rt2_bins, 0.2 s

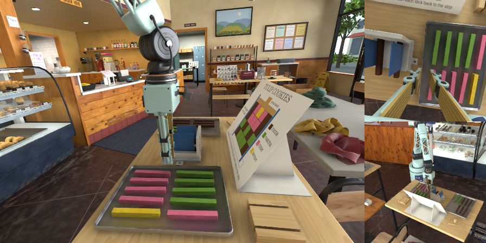R 655 146 66, 0 1 -100, -54 -84 -1, 25. Base. Camera 489 -356 367, 38 86 -33, 90 -42 -5

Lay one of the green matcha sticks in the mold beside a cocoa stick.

0 134 109 123 128 128 128 218 128 128 128
